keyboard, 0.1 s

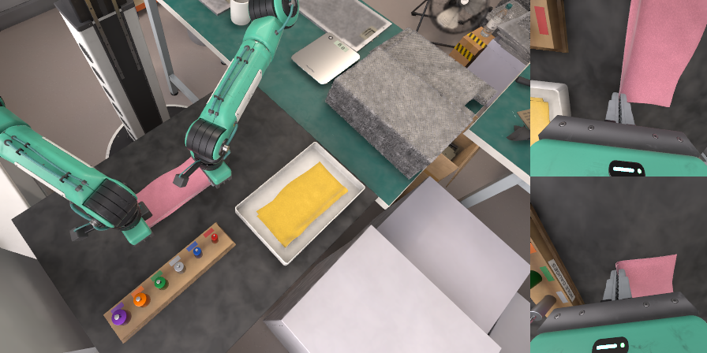R -241 793 205, 0 100 1, -64 0 77, 2. L -73 792 352, 0 100 -1, -64 1 77, 2. Base. Camera 819, 8 90 42, 100 -9 0

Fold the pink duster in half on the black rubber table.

R> d1 f1 x2 L> d1 f1 s1 x2
